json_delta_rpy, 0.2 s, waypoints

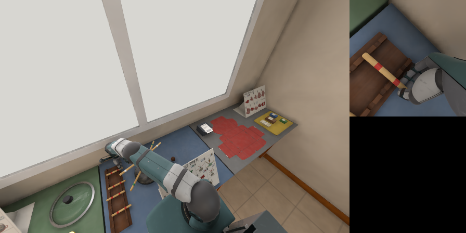R 583 317 38, -60 0 -80, 80 1 -60, 7, tips 16 37 124, 23 59 125, 7 59 125. Base. Camera 13 133 966, 65 -35 -67, -48 -88 0

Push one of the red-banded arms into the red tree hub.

{"arm": {"position": {"x": 0.5, "y": 1.0, "z": 6.8}, "rotation": {"roll": 0.0, "pitch": 0.4, "yaw": -0.1}, "grip": 0.00, "thumb": {"thumb_x": 0.9, "thumb_y": 10.2, "thumb_z": -3.4}, "index": {"index_x": -0.8, "index_y": -4.9, "index_z": -1.7}, "middle": {"middle_x": -0.9, "middle_y": -5.2, "middle_z": -1.7}}, "base": {"forward": -0.6, "left": 0.0, "turn_left": 0.0}}
